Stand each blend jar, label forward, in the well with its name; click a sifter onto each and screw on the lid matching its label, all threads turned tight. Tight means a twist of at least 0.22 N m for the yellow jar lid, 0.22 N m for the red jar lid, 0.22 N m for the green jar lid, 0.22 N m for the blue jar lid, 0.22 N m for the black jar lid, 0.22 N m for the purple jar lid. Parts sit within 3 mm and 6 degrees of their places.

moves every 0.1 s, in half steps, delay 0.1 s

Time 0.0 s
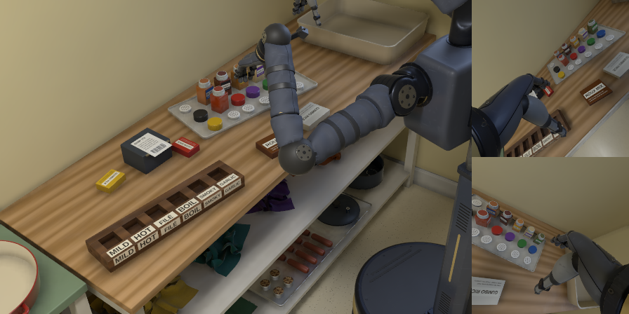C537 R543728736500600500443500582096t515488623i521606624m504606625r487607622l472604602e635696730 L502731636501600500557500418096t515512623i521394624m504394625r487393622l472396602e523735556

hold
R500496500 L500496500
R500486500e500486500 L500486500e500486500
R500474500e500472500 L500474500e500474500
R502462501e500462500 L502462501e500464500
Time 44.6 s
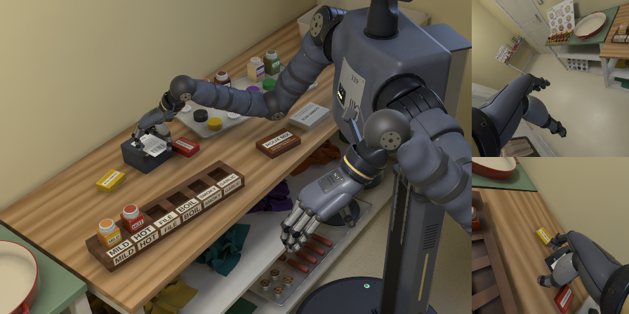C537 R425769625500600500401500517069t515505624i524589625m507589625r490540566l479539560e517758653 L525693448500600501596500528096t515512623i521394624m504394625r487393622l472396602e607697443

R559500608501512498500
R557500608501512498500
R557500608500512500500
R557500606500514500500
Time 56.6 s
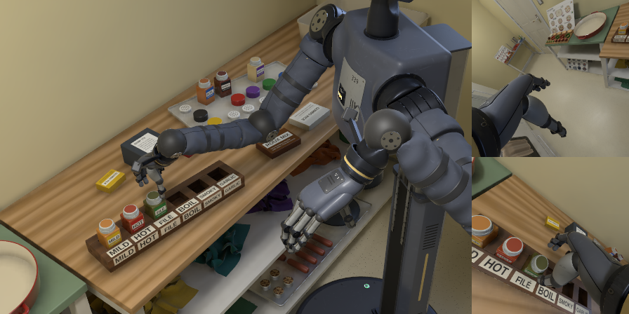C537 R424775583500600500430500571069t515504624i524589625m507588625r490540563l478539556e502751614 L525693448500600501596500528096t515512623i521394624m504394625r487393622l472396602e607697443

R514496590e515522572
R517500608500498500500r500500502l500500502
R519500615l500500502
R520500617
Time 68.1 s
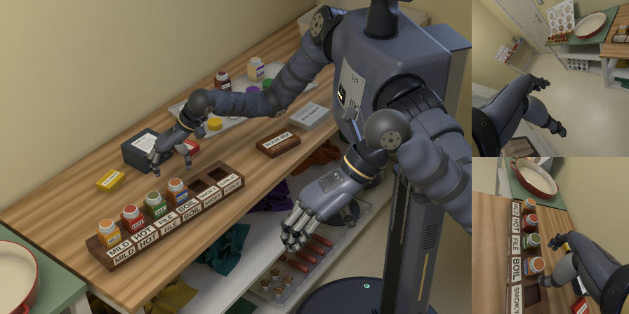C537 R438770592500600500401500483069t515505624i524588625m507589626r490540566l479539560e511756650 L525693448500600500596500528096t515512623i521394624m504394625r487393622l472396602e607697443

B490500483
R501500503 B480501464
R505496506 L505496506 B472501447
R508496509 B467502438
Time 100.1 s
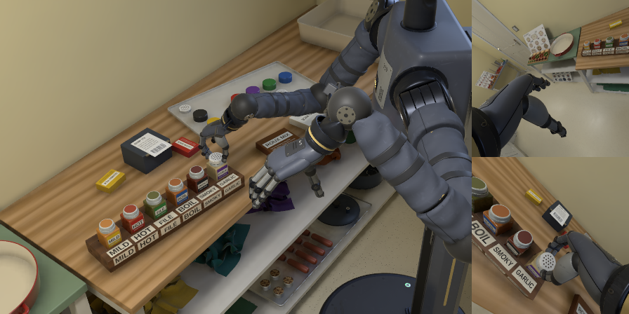C537 R466780619500600500414500551037t515517624i524570625m507570625r490543556l478542550e548757654 L513693473500600500600500500096t515512623i521394624m504394625r487393622l472396602e590697445

Rt501507499i499497499m500497499
R500504500t499500500i500499500m500499500
Rt500498500i500501500m500501500
R502502501t500497500i500503500m500503500
R502500501t500497500i500504500m500504500
R500494500t500493500i500510500m500511500r500499502l500499501
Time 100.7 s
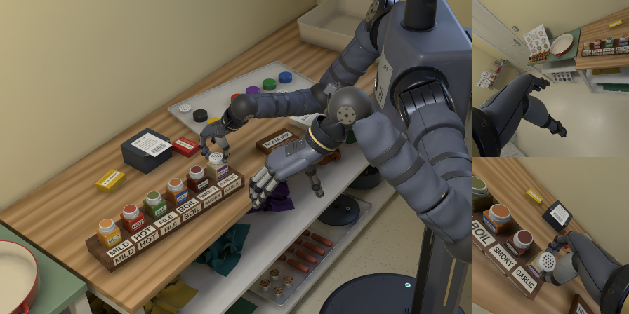C537 R466781619500600500414500551042t515515625i523572625m507572625r490543556l478542550e548757654 L513693473500600500600500500096t515512623i521394624m504394625r487393622l472396602e590697445

R500484500t500493500i500512500m500512500r500496504l501498505
R501478503t500496500r500499505l500498504
R506476514499502502500r500499503l501498506
R513478533500508500500m499501500r500501505
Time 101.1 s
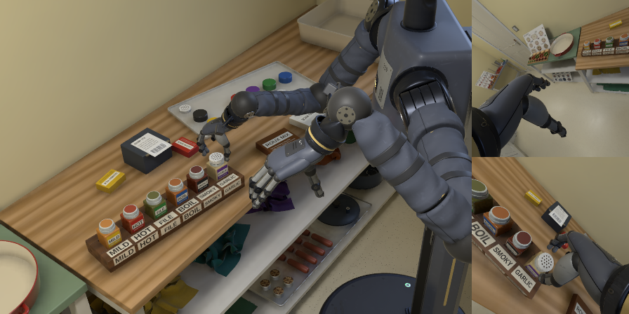C537 R466777619500600500414500551061t515508625i524584625m507584625r490541560l478540555e548756655 L513693473500600500600500500096t515512623i521394624m504394625r487393622l472396602e590697445

R523486560500516500500l501500504
R535496584500522500500l500500502e533506548
R543500599500526500500r500500502e543506557
R547500607500528500500l500500501e548504555
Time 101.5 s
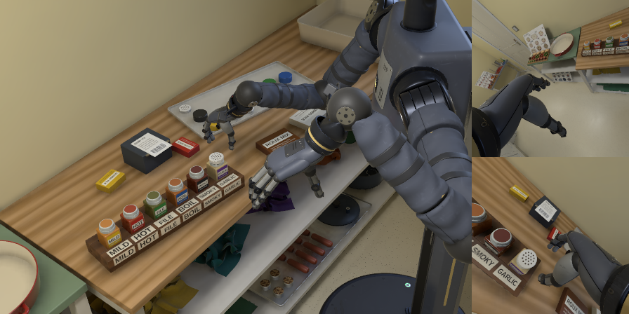C537 R473775634500600500421500562061t515508625i523584625m506585625r490541564l479539559e555758664 L513693473500600500600500500096t515512623i521394624m504394625r487393622l472396602e590697445

R548500609501530498500r500499501e552502554
R547500611501530498500r500499501e553498552
R548500609500530500500e554496550
R546500608500530500500
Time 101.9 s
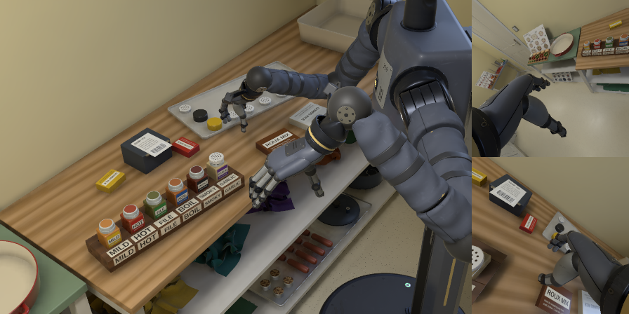C537 R483775658500600500437500578061t515508625i523584625m506585625r490540566l478539560e567757676 L513693473500600500600500500096t515512623i521394624m504394625r487393622l472396602e590697445

R545500610501530498500
R548500609501528498500
R548500609502528501500
R548500609502530501500e549484536
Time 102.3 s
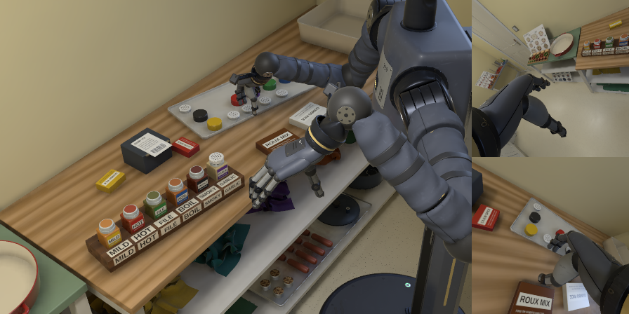C537 R494775682500600499456501590061t515508625i523584625m506585625r490540566l478539560e579755684 L513693473500600500600500500096t515512623i521394624m504394625r487393622l472396602e590697445

R546500608501530498500e544482535
R546502608501530498500e542482528
R546502608502530501500e539486523
R548504609502528501500e536486519
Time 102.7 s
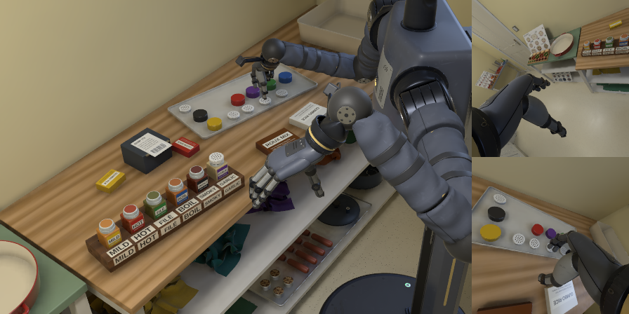C537 R505775706500600499477501597061t515508625i523584625m506585625r490540566l478539560e588752691 L513693473500600500600500500096t515512623i521394624m504394625r487393622l472396602e590697445

R548518609501528498500e531490514
R546536608501530498500e527492508
R544556602502528501500
R539572592502524501500
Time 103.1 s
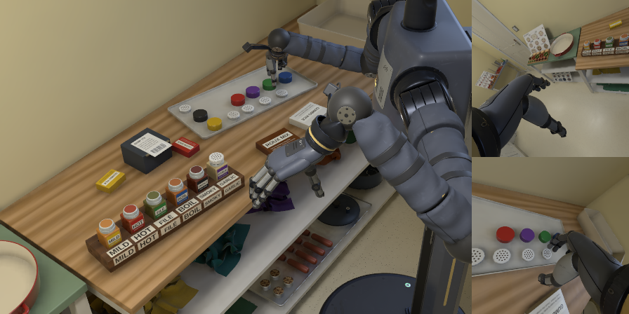C537 R515780730500600499499501600061t515508625i523584625m506585625r490540566l478539560e594750692 L513693473500600500600500500096t515512623i521394624m504394625r487393622l472396602e590697445

R528574565502518501500
R517564539503512499500
R509544518
R501522504
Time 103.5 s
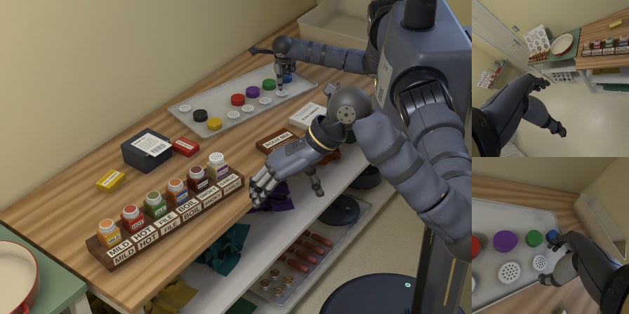C537 R521795743500600500511500599061t515508625i523584625m506585625r490540566l478539560e595751691 L513693474500600500600500500096t515512623i521394624m504394625r487393622l472396602e590697445

R500508500
hold
hold
hold
